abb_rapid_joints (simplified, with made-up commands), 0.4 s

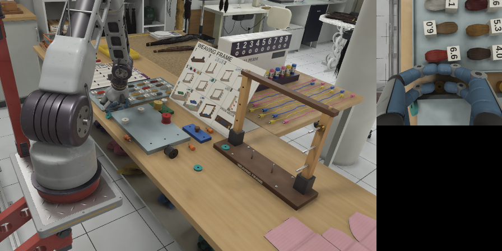R joints -46 39 120 79 17 -31, 594 440 6, 0 40 -91, 100 1 0, 0, tips 19 -9 130, 18 4 131, -18 16 130, -18 -16 130. Torso joints 440. Base. Camera 119 -678 648, 54 67 -51, 81 -59 8
MoveAbsJ [-46.1,39.1,120.1,79.5,16.6,-31.0], v10, fine, tool0;
g_MoveTo 0.0;
Set_thumb [18.8,-8.8,130.5];
Set_index [18.4,4.2,130.7];
Set_middle [-18.4,16.2,129.8];
Set_ring [-18.4,-16.3,129.7];
Set_torso [439.9];
Set_base [0.0,0.0,0.0];

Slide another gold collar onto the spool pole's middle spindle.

MoveAbsJ [-45.4,34.9,120.7,65.6,16.3,-17.3], v150, fine, tool0;
g_MoveTo 0.1;
Set_thumb [18.8,-7.4,129.5];
Set_index [18.4,1.7,129.4];
Set_middle [-18.4,14.2,129.5];
Set_ring [-18.4,-14.5,129.4];
Set_base [0.0,0.2,0.0];
